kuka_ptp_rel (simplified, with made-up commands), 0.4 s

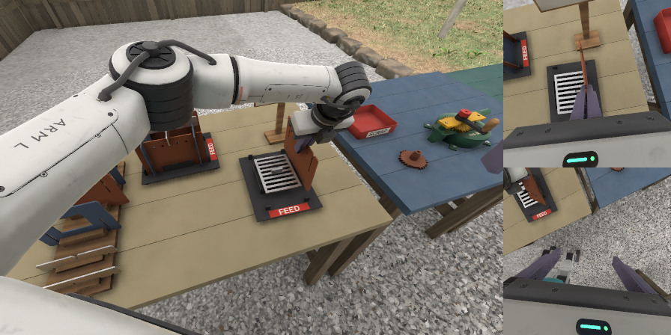R joints -22 134 41 103 -49 90 -142, 394 -286 1169, 0 0 -100, 0 -100 0, 128. L joints 93 -5 -104 56 -103 80 -87, 617 3 939, 36 20 -91, 49 -87 0, 3. Torso joints 386. Head 15 48. Camera 147 20 1353, 65 17 -74, 26 -97 0

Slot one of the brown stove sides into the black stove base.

L: PTP_REL {A1 -1.31, A2 -0.88, A3 -0.95, A4 -1.27, A5 -0.83, A6 -0.90, A7 0.10}
L: GRIP(0.0)
